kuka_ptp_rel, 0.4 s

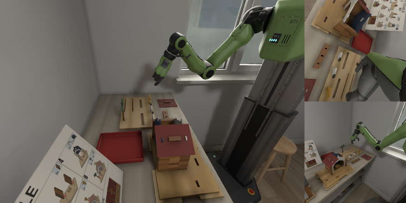R joints 31 13 100 -108 -57, 555 -306 263, -5 -66 -75, 71 51 -49, 42, tips 15 7 124, 15 86 125, 6 44 75, -10 40 66. Torso joints 877. Base. Camera 927 333 536, -40 -77 -50, -89 45 4

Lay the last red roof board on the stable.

PTP_REL {A1 0.02, A2 -0.15, A3 0.07, A4 -0.06, A5 0.02}
GRIP(41.9)
SET_base({forward -0.1, left 0.0, turn_left -5.20})
